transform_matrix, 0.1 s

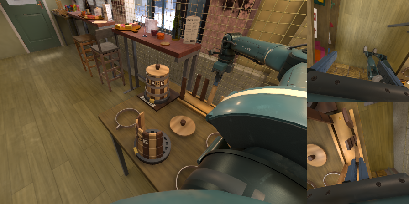R 307 -710 1029, 0 0 -100, -2 -100 0, 7. L 372 411 1297, 0 0 -100, 0 -100 0, 110. Base. Head -43 41. Camera 91 -58 1423, 55 -51 -66, -68 -73 0
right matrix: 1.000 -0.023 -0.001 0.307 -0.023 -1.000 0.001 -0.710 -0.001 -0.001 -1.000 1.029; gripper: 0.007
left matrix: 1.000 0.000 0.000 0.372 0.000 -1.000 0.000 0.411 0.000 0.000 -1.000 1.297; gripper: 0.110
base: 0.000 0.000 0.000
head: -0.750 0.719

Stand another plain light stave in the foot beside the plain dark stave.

right matrix: 1.000 -0.005 0.000 0.307 -0.005 -1.000 0.001 -0.700 0.000 -0.001 -1.000 1.059; gripper: 0.000
left matrix: 1.000 0.000 0.000 0.372 0.000 -1.000 0.000 0.412 0.000 0.000 -1.000 1.297
head: -0.748 0.720
